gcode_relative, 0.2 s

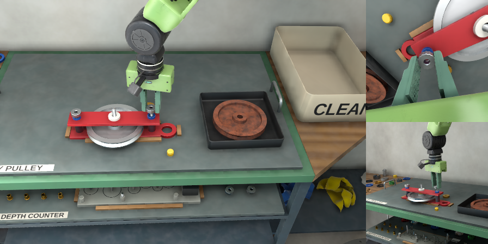R 874 56 95, -1 0 -100, 98 18 0, 25. Camera 567 758 775, 21 -70 -68, -94 -33 4

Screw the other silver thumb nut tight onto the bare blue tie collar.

G91 G1 X0.5 Y-0.5 Z-0.5 A0.0 B-0.4 C1.9 S0.0
